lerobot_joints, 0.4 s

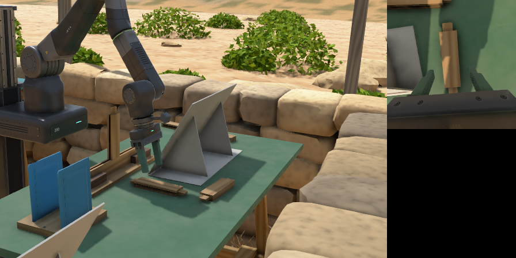R joints 11 56 86 5 24 -13, 604 -159 78, 24 -1 -97, -4 -100 0, 72. Torso joints 529. Base. Camera 1304 -1474 615, -38 88 -27, 91 41 4
{"j1.pos": 10.5, "j2.pos": 55.9, "j3.pos": 85.7, "j4.pos": 5.1, "j5.pos": 24.5, "j6.pos": -12.7, "grip.pos": 65, "t1.pos": 529.1, "forward.pos": 0.0, "left.pos": 0.0, "turn_left.pos": 0.0}

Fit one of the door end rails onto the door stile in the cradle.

{"j1.pos": 10.3, "j2.pos": 60.7, "j3.pos": 84.0, "j4.pos": 5.7, "j5.pos": 21.3, "j6.pos": -13.2, "grip.pos": 65, "t1.pos": 529.1, "forward.pos": -0.1, "left.pos": 0.0, "turn_left.pos": 0.0}
